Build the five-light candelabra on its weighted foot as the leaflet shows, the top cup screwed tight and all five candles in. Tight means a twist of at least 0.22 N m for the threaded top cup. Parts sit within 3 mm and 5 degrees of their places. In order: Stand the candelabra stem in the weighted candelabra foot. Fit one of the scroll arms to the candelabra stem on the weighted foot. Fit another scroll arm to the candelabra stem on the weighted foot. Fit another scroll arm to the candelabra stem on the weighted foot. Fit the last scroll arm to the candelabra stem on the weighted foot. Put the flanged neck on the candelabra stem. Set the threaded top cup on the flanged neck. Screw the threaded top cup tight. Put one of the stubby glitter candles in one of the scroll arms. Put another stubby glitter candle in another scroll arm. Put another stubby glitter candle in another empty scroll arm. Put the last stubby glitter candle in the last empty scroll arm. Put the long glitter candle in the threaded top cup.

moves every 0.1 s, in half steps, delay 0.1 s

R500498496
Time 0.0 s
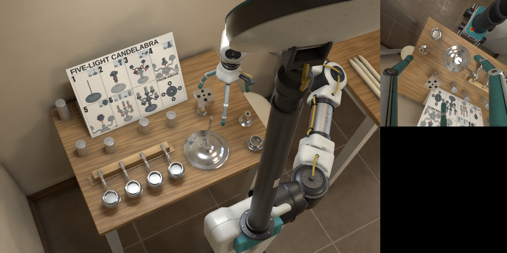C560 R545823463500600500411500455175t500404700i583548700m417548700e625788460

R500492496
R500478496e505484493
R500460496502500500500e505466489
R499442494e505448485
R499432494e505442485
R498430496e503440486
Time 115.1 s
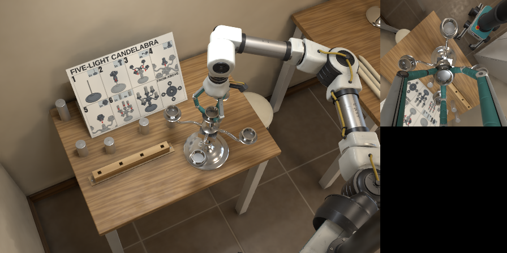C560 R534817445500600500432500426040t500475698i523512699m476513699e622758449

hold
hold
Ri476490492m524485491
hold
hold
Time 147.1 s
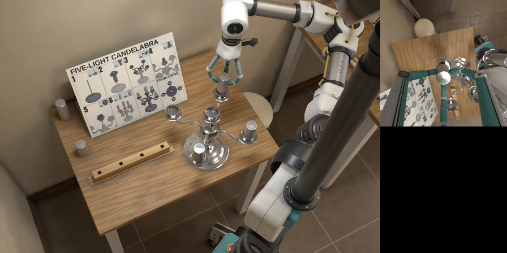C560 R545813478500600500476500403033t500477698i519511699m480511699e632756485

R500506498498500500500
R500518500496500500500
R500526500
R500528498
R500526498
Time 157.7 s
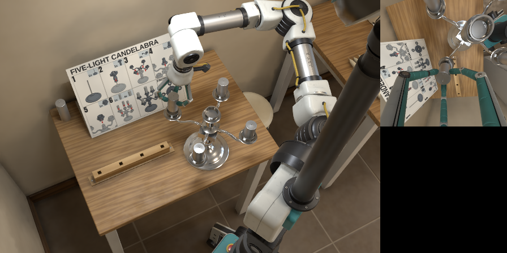C560 R501813457487599508475505403033t500478699i520512699m480512699e591747488

R496526498
R498528496
R500528496
R500526496t500512497m517488494
R500518496
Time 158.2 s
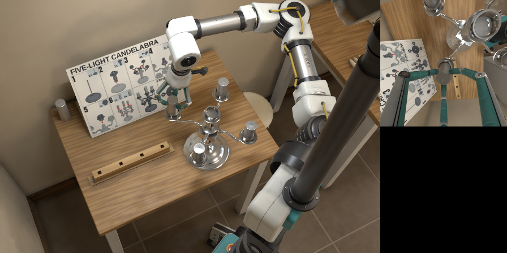C560 R501819457489599506475504403033t500478699i519512699m480512699e590750488

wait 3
Rt500509498i488493497m513491496
Rt500503499i496498499m504497499
R502496498t500499500i501500500m499500500
R500494498t500499500i501501500m499501500
R500480498t500498500i502501500m499501500
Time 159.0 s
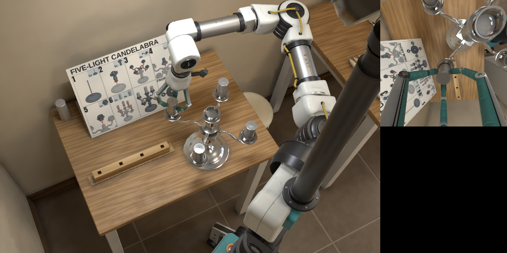C560 R501820457489599506475504403036t500476699i521512699m478512700e590751488

R500462496t500498500i502501500m499501500
R500438496t500494500i505502500m495502500e504472496
R502424496t500492500i507504500m493504500e503466494
R500426496t500493500
R502440496i504502500
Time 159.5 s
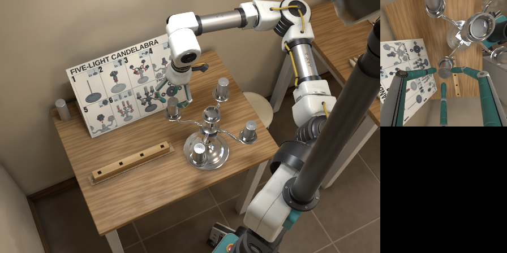C560 R501810457489599507475504403051t500468699i527516699m472516700e590745487

R500462496
hold
R500492498
hold
hold
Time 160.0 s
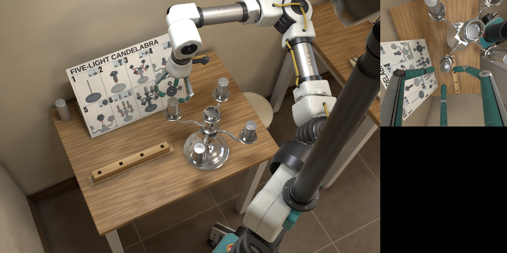C560 R501804457489599506475504403055t500466699i530517699m471517700e589744487

hold
B502499504
B506498517
B513496534
B519494549
B523493560
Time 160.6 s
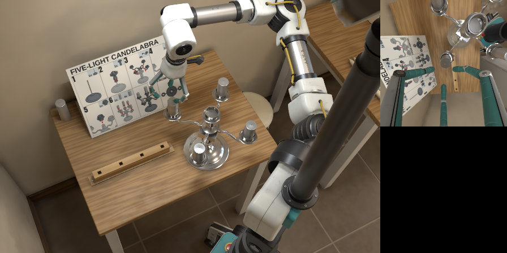C560 R495804455488599506480504402055t500466699i530517699m471517700e581744489

B525493565
B525493565
B523494559
B518495547
B512496531
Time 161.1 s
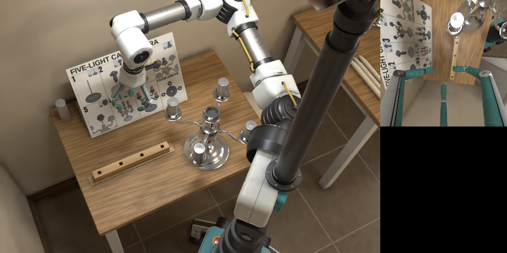C560 R464805444488599503503503400055t500466699i530517699m471517700e541743497

B505498514
R506496497500500500500
hold
hold
hold
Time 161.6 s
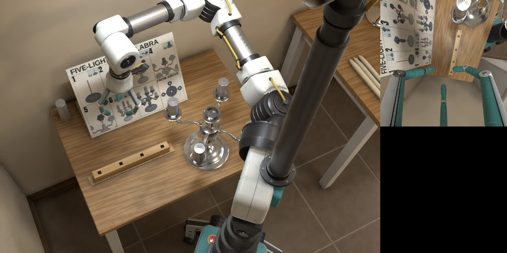C560 R457804440488599503508504400055t500466699i530517699m471517700e531743497

hold
hold
R486486505
R467478515502500500500
R433484533504500498500
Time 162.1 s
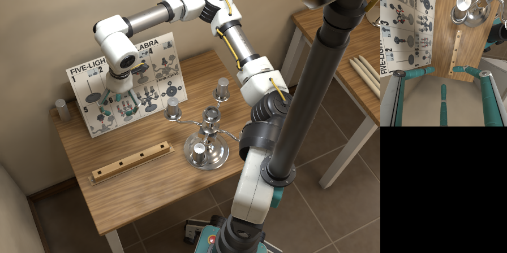C560 R457804440488599502508503400055t500466699i530517699m471517700e531743497

R406500548
R384514560506500497500
R374520567
R372524569506500499500
R372528569506500501500
